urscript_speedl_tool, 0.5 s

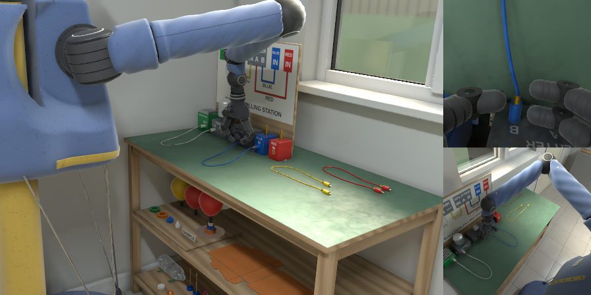R 91 540 1869, 8 99 7, -66 0 75, 23, tips 0 -23 158, 15 22 160, -15 22 160. Base. Camera 571, 1 29 96, 100 -4 0

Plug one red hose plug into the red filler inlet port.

speedl(in_tool([0.079, -0.007, -0.066, 0.01, 0.16, 0.11]), a=5)
rq_move(218)
set_thumb([0.000, 0.000, 0.000])
set_index([0.000, 0.000, 0.000])
set_middle([0.000, 0.000, 0.000])
set_base([0.000, 0.000, 0.000])
